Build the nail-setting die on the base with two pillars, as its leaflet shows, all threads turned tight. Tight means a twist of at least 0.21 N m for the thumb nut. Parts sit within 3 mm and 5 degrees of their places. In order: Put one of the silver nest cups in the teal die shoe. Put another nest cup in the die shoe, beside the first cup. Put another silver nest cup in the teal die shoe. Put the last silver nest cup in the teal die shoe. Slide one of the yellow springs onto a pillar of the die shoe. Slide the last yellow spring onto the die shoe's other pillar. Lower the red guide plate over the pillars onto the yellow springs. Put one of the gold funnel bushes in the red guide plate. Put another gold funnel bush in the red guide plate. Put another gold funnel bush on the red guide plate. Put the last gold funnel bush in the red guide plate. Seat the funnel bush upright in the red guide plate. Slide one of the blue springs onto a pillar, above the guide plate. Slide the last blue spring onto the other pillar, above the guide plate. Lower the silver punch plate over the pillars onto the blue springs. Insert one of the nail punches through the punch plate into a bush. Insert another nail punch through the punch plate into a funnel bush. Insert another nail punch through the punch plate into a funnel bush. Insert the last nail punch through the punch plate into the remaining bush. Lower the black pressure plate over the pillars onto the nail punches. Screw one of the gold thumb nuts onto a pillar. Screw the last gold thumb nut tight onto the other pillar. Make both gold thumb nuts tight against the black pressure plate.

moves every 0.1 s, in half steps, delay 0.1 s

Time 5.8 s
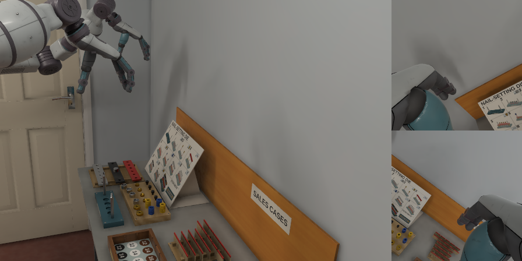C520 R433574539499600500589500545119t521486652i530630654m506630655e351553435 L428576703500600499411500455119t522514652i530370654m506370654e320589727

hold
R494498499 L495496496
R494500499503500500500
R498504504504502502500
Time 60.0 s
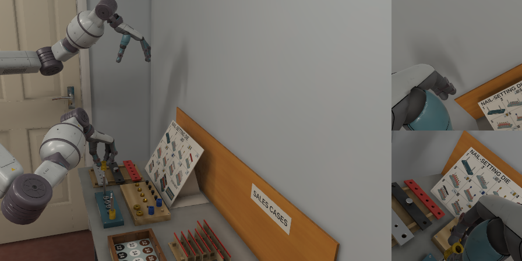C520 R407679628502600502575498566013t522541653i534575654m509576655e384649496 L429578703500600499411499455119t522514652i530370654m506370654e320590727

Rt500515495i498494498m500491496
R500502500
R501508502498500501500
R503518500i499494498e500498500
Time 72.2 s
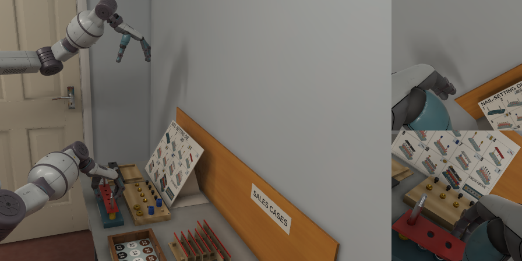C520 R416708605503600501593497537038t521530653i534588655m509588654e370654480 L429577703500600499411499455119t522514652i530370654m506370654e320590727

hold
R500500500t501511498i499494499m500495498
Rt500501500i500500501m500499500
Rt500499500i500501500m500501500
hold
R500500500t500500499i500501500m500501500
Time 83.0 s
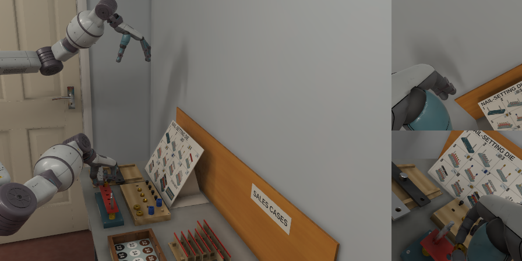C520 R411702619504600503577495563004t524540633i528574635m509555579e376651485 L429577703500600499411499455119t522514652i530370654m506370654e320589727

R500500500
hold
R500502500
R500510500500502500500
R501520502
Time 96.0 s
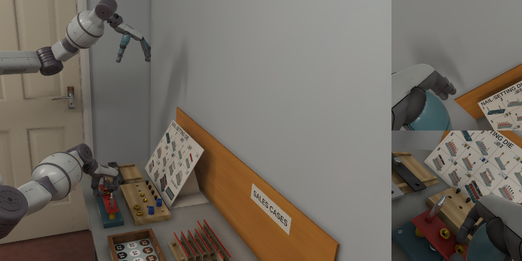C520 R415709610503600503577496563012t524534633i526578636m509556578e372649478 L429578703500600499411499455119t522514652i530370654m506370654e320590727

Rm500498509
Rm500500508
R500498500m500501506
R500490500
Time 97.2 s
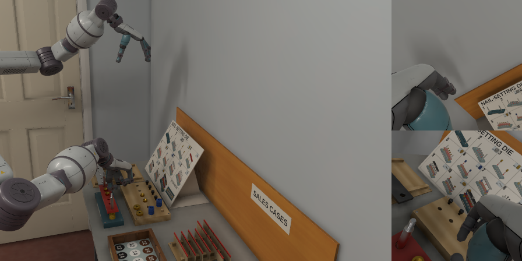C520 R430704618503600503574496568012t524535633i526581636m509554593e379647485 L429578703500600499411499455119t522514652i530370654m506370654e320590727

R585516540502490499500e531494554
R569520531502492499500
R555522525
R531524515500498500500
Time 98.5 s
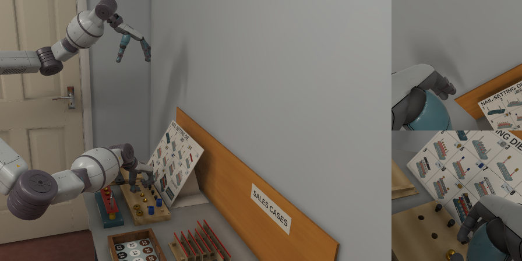C520 R449711627503600504569495573012t524535633i526581636m509554593e386647500 L429578703500600499411499455119t522514652i530370654m506370654e320590727

R498536501t500502500i500498499
R500530500t500505500i501494499
R500522500i501495500
Ri501495500
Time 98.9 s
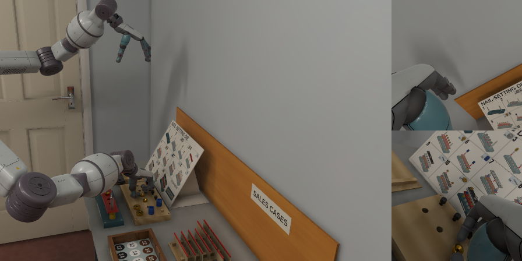C520 R449718627503600504568495573009t524537633i526579635m509554593e385650501 L429578703500600499411499455119t522514652i530370654m506370654e320590727

R498506501t500497500i500501500
Rt501502499i501496498m500500498
Rt501508496i501491495m500499496
Rt502513495i502487493
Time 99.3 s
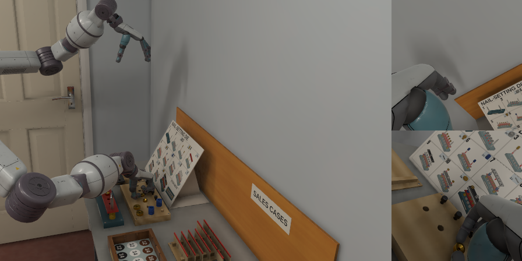C520 R450719627503600504568495573006t524538632i527576635m509554592e385650501 L429578703500600499411499455119t522514652i530370654m506370654e320590727

Ri502488494m500500496
Rt502513495i502487494m500500496
Rm500500496
Ri503486494m500500496
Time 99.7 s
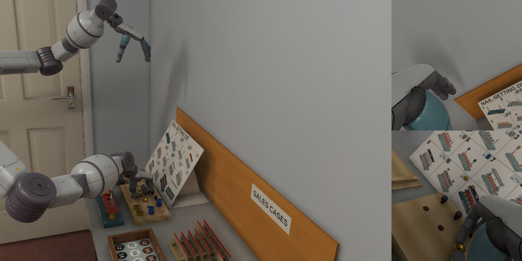C520 R449719627503600504568495573004t524540632i527574634m509554587e385650501 L429578703500600499411499455119t522514652i530370654m506370654e320590727

Rm500500496
hold
Rm500500497
hold
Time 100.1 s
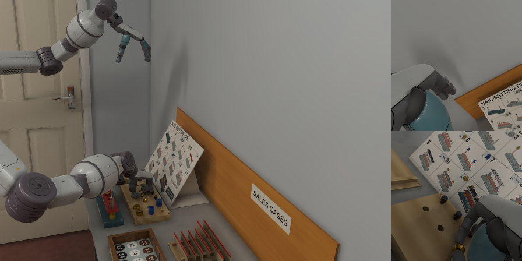C520 R450719627503600504568495573004t524539632i528574635m509554582e385650501 L429578703500600499411499455119t522514652i530370654m506370654e320590727

R500500500t502514494m500501498
R500492500
R498484501
R498474501
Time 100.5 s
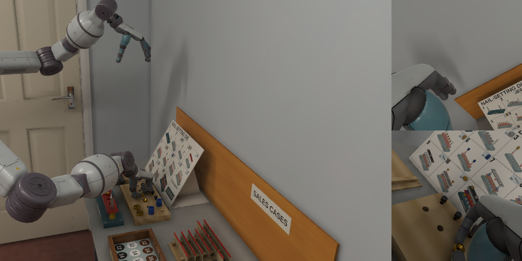C520 R450718627503600504568495573004t524540632i528574635m509555580e385650501 L429578703500600499411499455119t522514652i530370654m506370654e320590727

R494462495t503514494m500501499
R485450486500502500500e505480477
R467444472499506498500e500478458
R446448455500508500500e488478439
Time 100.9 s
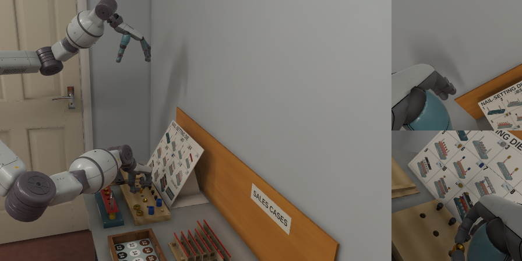C520 R448710625504600504569495572004t524540633i528574635m509556579e385648499 L429578703500600499411499455119t522514652i530370654m506370654e320590727

R428458441498510501500
R422468433498510501500
R422478433498510501500
R423490434500510503500
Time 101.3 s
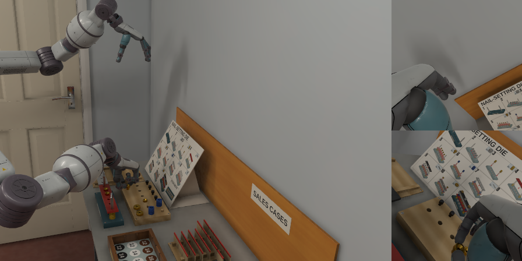C520 R434702614504600503574495567004t524540633i528574635m509556579e381644485 L429577703500600499411499455119t522514652i530370654m506370654e320590727

R432498443500508503500
R443504455
R458508466498502501500e483486466
R474510477498502501500e489490478
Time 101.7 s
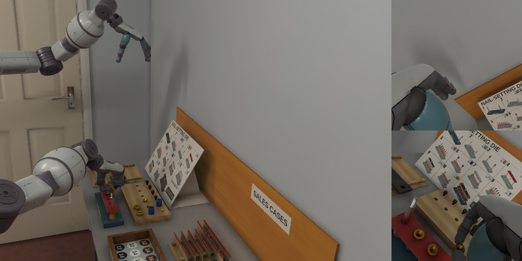C520 R421701603504600503577495564004t524540633i528574635m509556579e374641473 L429577703500600499411499455119t522514652i530370654m506370654e320590727

R489508488e495494489
R495506496
hold
hold
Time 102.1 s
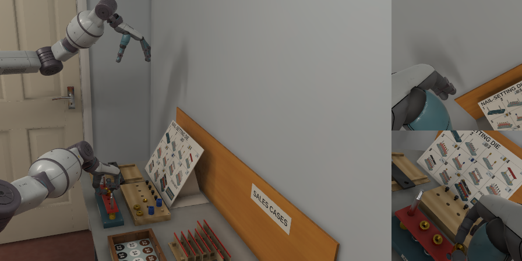C520 R418702601504600503577495563004t524540633i528574635m509556579e373640469 L429578703500600499411499455119t522514652i530370654m506370654e320589727

Rt504514494i501487492
R500502500
R501512502
R501522502
R500522500
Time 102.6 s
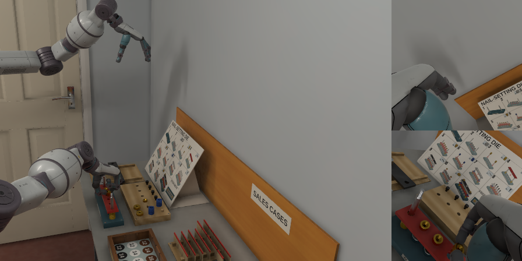C520 R418703601504600503577496563005t526540633i527573635m509556579e373640470 L429577703500600499411499455119t522514652i530370654m506370654e320589727

R502514499
hold
R504502499
R503502500
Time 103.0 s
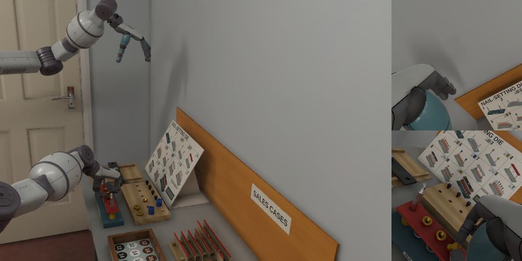C520 R419706601503600503577496563004t526540633i527573635m509556579e372642470 L429578703500600499411499455119t522514652i530370654m506370654e320589727

R501502504
R498502504
R497502502
R494504499
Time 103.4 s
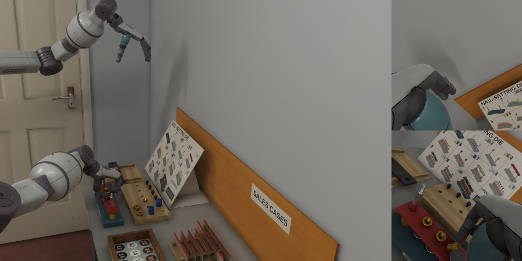C520 R419706601503600503577496563004t526540633i527573635m509556579e372642470 L429578703500600499411499455119t522514652i530370654m506370654e320590727

R496504498
R499504496
hold
hold
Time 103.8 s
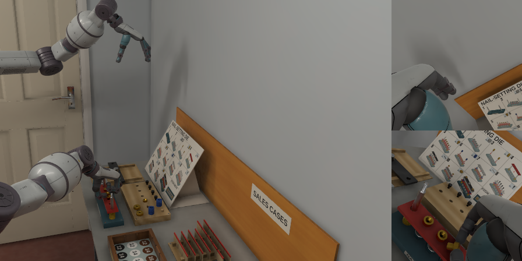C520 R418707601503600503577496563004t526541633i527573635m509556579e372642470 L429578703500600499411499455119t522514652i530370654m506370654e320590727

R501502502
R501504502
Rt501512494
R500504500
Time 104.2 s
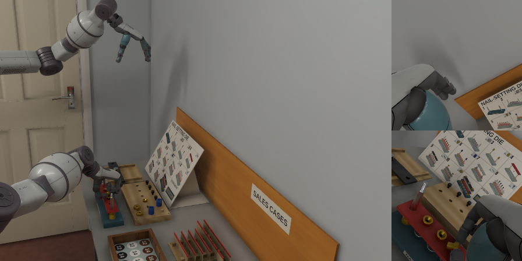C520 R419707601504600503577496563003t526541633i527573635m509556579e372642470 L429577703500600499411499455119t522514652i530370654m506370654e320589727

hold
hold
hold
R498508501
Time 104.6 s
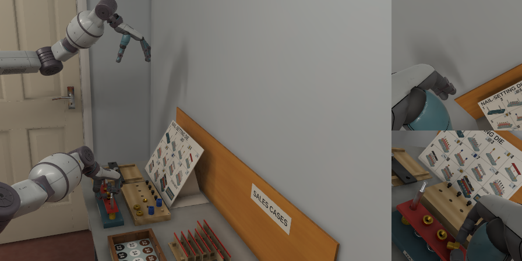C520 R419707601503600503577496563003t526541632i527573635m509556579e372642470 L429578703500600499411499455119t522514652i530370654m506370654e320590727

R498514501t500509496i502490495
R498514501t500503499i501497499
Rt501500500i500500501
Rt501499500i500501500
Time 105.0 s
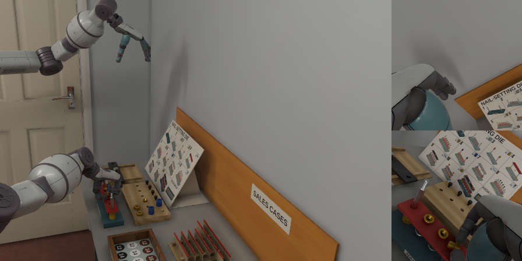C520 R419708601504600503577495563004t526540632i527573634m509556579e371643470 L429577703500600499411499455119t522514652i530370654m506370654e320589727

Ri500501500
Rt500499500i500501499
Rt500497500i499503500
Rt500496501i499504500
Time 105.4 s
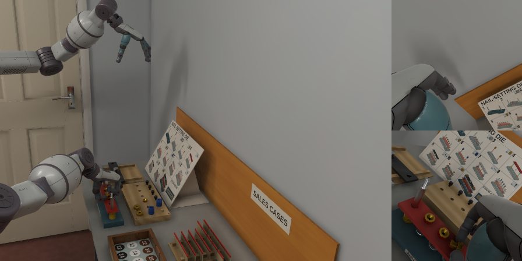C520 R419709601503600503577496563007t526538632i527575635m509556579e371643471 L429578703500600499411499455119t522514652i530370654m506370654e320590727

Rt500496500
Rt500499500i500502500m500499505
Rt499501500i500501500m500499506
Rm500498509
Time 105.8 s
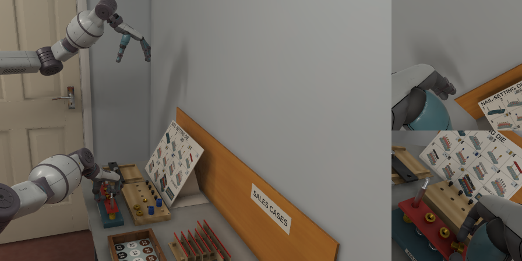C520 R418709601504600503577496563013t526534632i526579635m509555580e371643471 L429577703500600499411499455119t522514652i530370654m506370654e320589727

R500498500t499501501m500500507
R500490500m500500507
R501480502t499500500i500501500
R511476505m500500503
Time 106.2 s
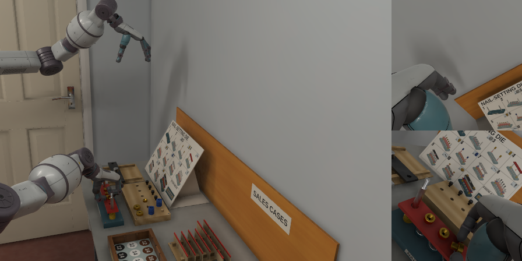C520 R418708601504600503577496563011t525536633i526580635m509554590e371643470 L429578703500600499411499455119t522514652i530370654m506370654e320590727

R524478510
R550484521500498500500
R573490529500496500500e534496537
R592498535500494500500e538496546
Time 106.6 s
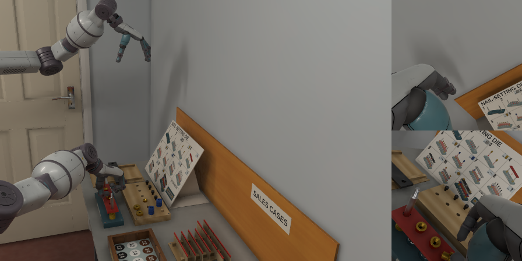C520 R423704603504600503577495564011t524536633i526581635m509554593e374642473 L429577703500600499411499455119t522514652i530370654m506370654e320589727

R598504538500492500500e537500552
R594510538502492499500e534504557
R585518535502492499500
R570522529
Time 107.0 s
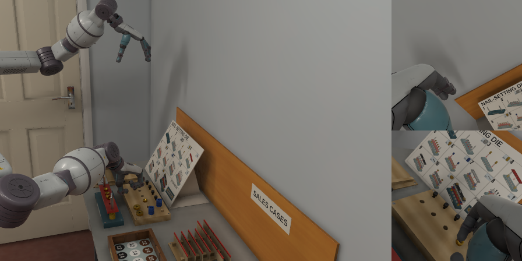C520 R442705610503600503574496567011t524536633i526581635m509554593e382642483 L429578703500600499411499455119t522514652i530370654m506370654e320589727

R554522520500496500500
R533522511
R518518504
R504512502
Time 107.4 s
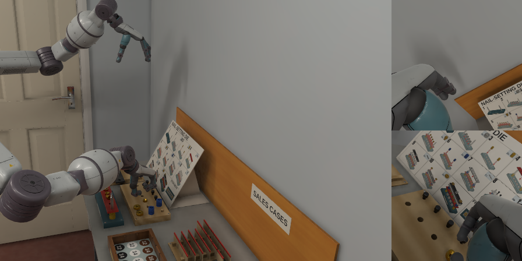C520 R453709615502600503571496570011t524536633i526581635m509554593e385643491 L429578703500600499411499455119t522514652i530370654m506370654e320590727

hold
hold
hold
hold
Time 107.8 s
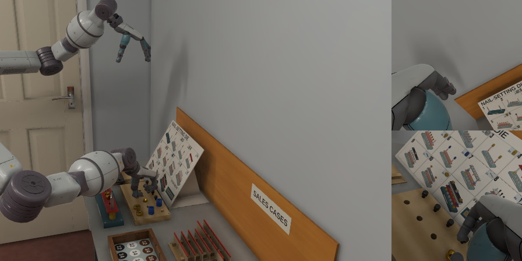C520 R454711615503600503572496570011t524536633i526581635m509554593e385644492 L429577703500600499411499455119t522514652i530370654m506370654e320590727

R500512500
R500524500
R500536500502500499500
R502538499t500502500i500499500
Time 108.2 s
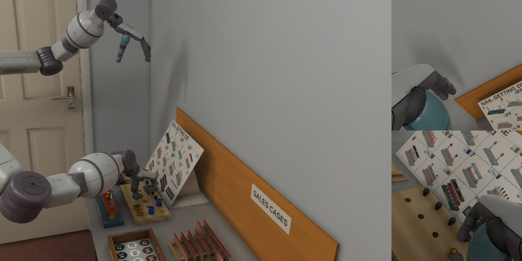C520 R454714615503600503572496570011t524536633i526581635m509554593e385645492 L429578703500600499411499455119t522514652i530370654m506370654e320590727

R500532500t500505500i500496500
R500520500
R500510500i501496500
Rt500498500i501496500
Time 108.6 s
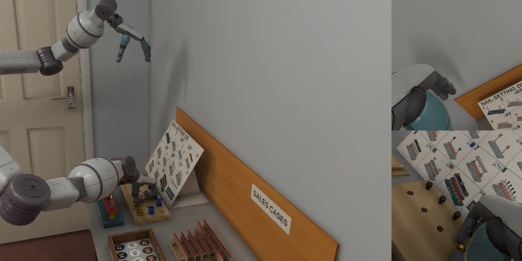C520 R454719615503600504572495570006t524540633i526577635m509554593e383647493 L429577703500600499411499455119t522514652i530370654m506370654e320590727

Rt500497500i500499500
Rt500502499i500496498m500500498
Rt501509497i501491496m500499496
Rt501513495i502488494
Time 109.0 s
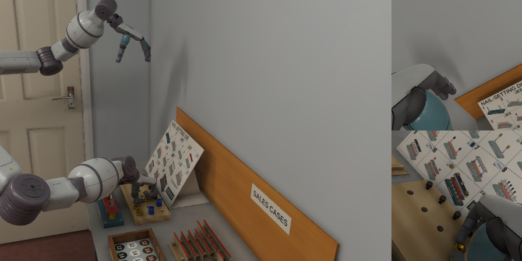C520 R454719615503600504572495570005t524539632i527575634m509554591e383647493 L429578703500600499411499455119t522514652i530370654m506370654e320590727

Rt502512495m500500496
Rt502514495i503486494m500500496
Rm500500496
Rm500500496
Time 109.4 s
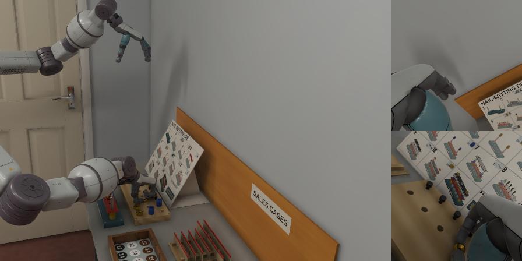C520 R454719615503600504572495570004t524540632i527574635m509554586e383647493 L429578703500600499411499455119t522514652i530370654m506370654e320590727

Rt502514494m500500496
hold
Rm500500497
R500500500
R500492500m500501498
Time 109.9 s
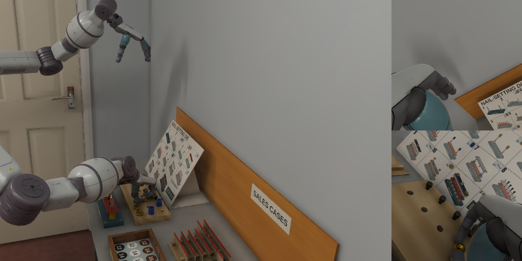C520 R454719615504600504572495570003t524540632i528574635m509554581e383647493 L429578703500600499411499455119t522514652i530370654m506370654e320590727

R500482500
R500474500
R495464496500502500500m500501499
R485452489e506478478
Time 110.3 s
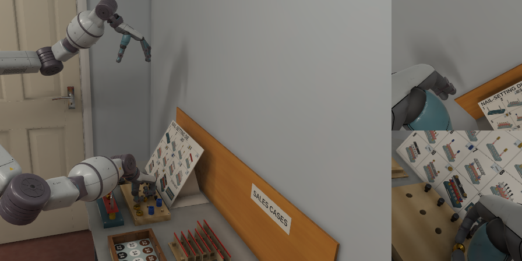C520 R454716615504600504572495570004t524540633i528574636m509555579e384646493 L429578703500600499411499455119t522514652i530370654m506370654e320590727

R468444476500504500500e498472460
R446446460498504501500
R427456447498506501500
R417468439498506501500
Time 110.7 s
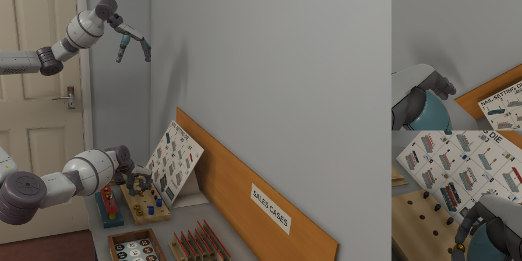C520 R448706611504600504573495568004t524540633i528574636m509556579e383642485 L429577703500600499411499455119t522514652i530370654m506370654e320589727

R414482439500506500500
R419490442501506502500
R427498449500506503500e471474442
R441504459
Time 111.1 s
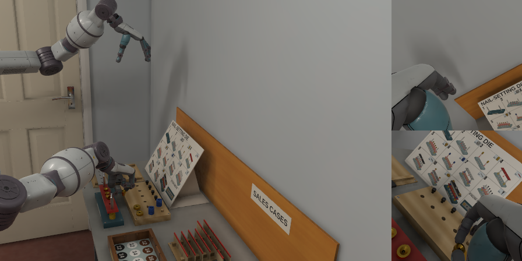C520 R432701599505600504576494565004t524540633i528574636m509556579e375637470 L429577703500600499411499455119t522514652i530370654m506370654e320589727

R459508470
R474512481t503514494
R487510489
hold
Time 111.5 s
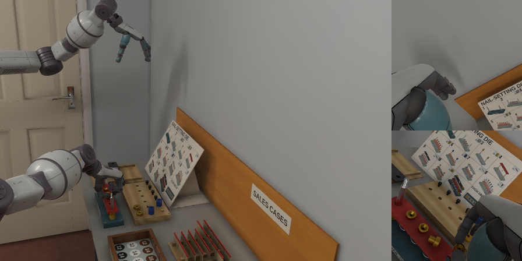C520 R422702593504600503577495563004t524540633i528574636m509556579e371634463 L429577703500600499411499455119t522514652i530370654m506370654e320590727

hold
hold
R500510503498502501500
R500520503
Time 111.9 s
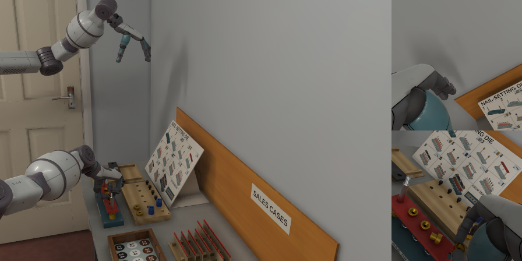C520 R422702592504600503577495563004t524540633i528574636m509556579e371634463 L429578703500600499411499455119t522514652i530370654m506370654e320590727

R498522501
R502514499
R503506498
R503504498
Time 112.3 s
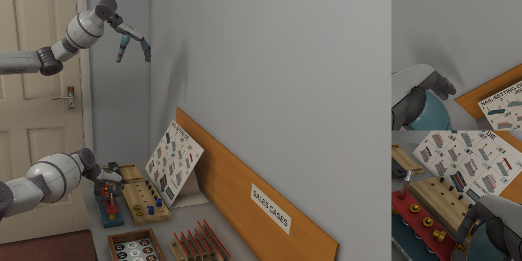C520 R422706592503600502578496563004t524540633i528574636m509556579e370636464 L429578703500600499411499455119t522514652i530370654m506370654e320590727

R500502500
R500502503
R498502504
R497502502t504514494i501486492
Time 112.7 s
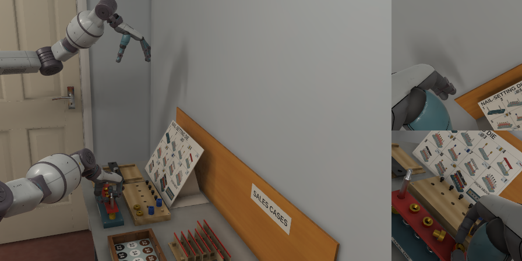C520 R422706593503600502578496563004t524540633i528574636m509556579e370636464 L429578703500600499411499455119t522514652i530370654m506370654e320590727

R496502501
R498502497
hold
R500502497
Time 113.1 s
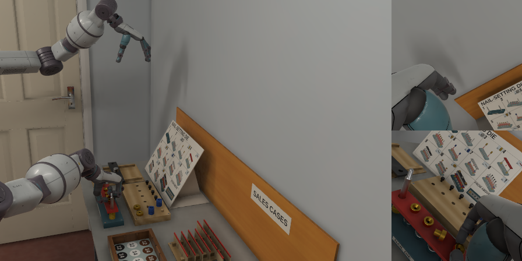C520 R422706592503600502578496563005t526540633i527574635m509556579e370636464 L429578703500600499411499455119t522514652i530370654m506370654e320590727

R503502500t501512494i502489494
hold
R501502502
hold
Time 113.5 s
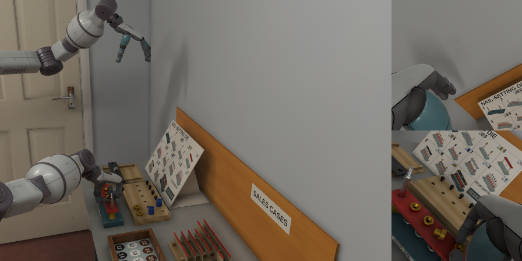C520 R422707592503600502578496563005t527540633i527574635m509556579e370636464 L429578703500600499411499455119t522514652i530370654m506370654e320590727

hold
R500502500
hold
hold
hold
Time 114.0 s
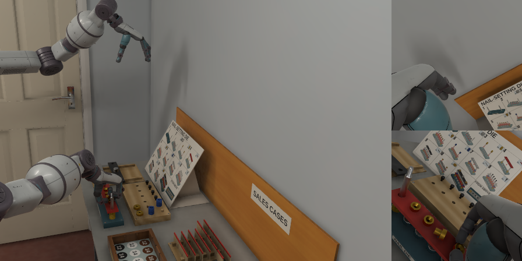C520 R422707592503600502578496563005t527540633i527574635m509556579e370637464 L429578703500600499411499455119t522514652i530370654m506370654e320590727

R501506502
R500512503t500509496i501492496
Rt500503499i500497499
Rt500499500i500501500
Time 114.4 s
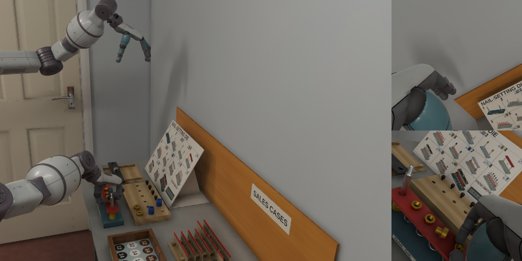C520 R422709592503600502578496563005t526540633i527574635m509556579e370637464 L429578703500600499411499455119t522514652i530370654m506370654e320590727

R500500500
Rt501499500i500501500
Rt501498500i500501500
Rt500496500i499503500
